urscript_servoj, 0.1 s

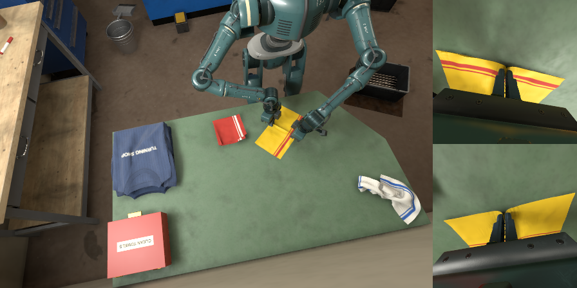R joints 65 46 -94 116 57 -69 31, 385 -135 825, 14 13 -98, -70 72 0, 4. L joints 77 2 -104 62 97 -69 -77, 472 -51 826, -14 -13 -98, 70 -72 -1, 4. Torso joints 425. Base. Camera 870 -426 1843, -39 0 -92, 18 98 -8
servoj([1.1261, 0.8026, -1.6473, 2.0315, 1.0017, -1.1981, 0.5493]) # right
rq_move(246) # right
servoj([1.3503, 0.0293, -1.8162, 1.0777, 1.6878, -1.2034, -1.3457]) # left
rq_move(245) # left
set_torso([0.425])
set_base([0.000, 0.000, 0.0000])

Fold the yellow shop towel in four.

servoj([1.1639, 0.8167, -1.6158, 2.0710, 1.0489, -1.2447, 0.5591]) # right
rq_move(241) # right
servoj([1.3930, 0.0489, -1.7924, 1.1309, 1.6954, -1.2446, -1.3236]) # left
rq_move(241) # left
